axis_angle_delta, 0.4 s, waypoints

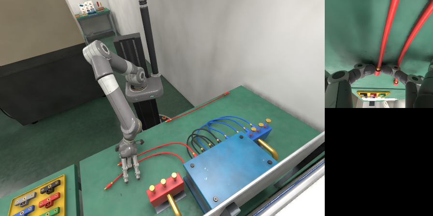R 607 -143 5, 20 -41 -89, 92 38 3, 11, tips 0 -21 157, 30 129 153, 0 14 159, -30 118 163. Base. Camera 1047 119 811, -72 3 -70, 16 98 -12

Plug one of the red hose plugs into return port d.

position: 0.0 0.0 0.7; rotation: -0.56 0.74 0.37 1.3; gripper: 0.0; thumb: 0.0 0.2 0.0; index: 0.0 -0.9 0.8; middle: 0.0 -0.4 -0.2; ring: 0.0 0.3 -0.3
base: 0.0 0.0 0.0
